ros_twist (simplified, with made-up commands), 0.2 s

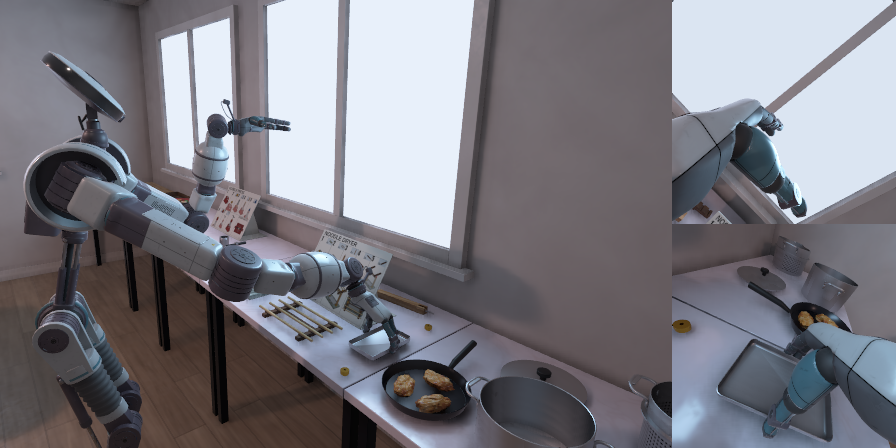R 876 -386 835, 16 6 -98, 27 -96 -1, 116, tips 21 -10 153, 30 125 154, 6 127 154. L 715 247 1508, 76 -64 -9, -65 -76 -3, 119, tips 21 13 152, 30 -130 154, 6 -130 154. Base. Camera 201 -1510 1577, 39 88 -26, 92 -40 3

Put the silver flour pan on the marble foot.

right_twist: {linear: {x: -0.024, y: 0.023, z: 0.126}, angular: {x: 0.01, y: 0.02, z: -0.33}}
right_gripper: {position: 0.101}
right_thumb: {thumb_x: 0.000, thumb_y: 0.000, thumb_z: 0.000}
right_index: {index_x: 0.000, index_y: 0.000, index_z: 0.000}
right_middle: {middle_x: 0.000, middle_y: 0.000, middle_z: 0.000}
left_twist: {linear: {x: 0.000, y: 0.000, z: 0.000}, angular: {x: 0.00, y: 0.00, z: 0.00}}
left_gripper: {position: 0.119}
left_thumb: {thumb_x: 0.000, thumb_y: 0.000, thumb_z: 0.000}
left_index: {index_x: 0.000, index_y: 0.000, index_z: 0.000}
left_middle: {middle_x: 0.000, middle_y: 0.000, middle_z: 0.000}
cmd_vel: {linear: {x: 0.000, y: 0.000}, angular: {z: 0.00}}
